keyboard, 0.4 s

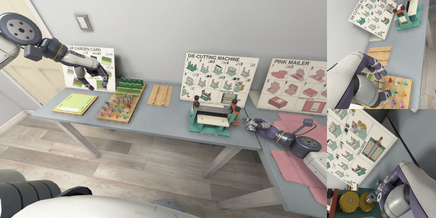R 430 475 373, -93 0 38, 34 42 84, 0, tips 22 44 80, 17 48 124, 6 44 75, -10 40 66, -23 39 60. L -268 270 389, 0 100 0, -86 0 -51, 31, tips 15 -24 125, 24 -70 126, 7 -69 125, -10 -40 66, -21 -39 59. Base. Camera 542, 0 72 69, 100 0 0

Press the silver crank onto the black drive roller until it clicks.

R> a26 r1 w5
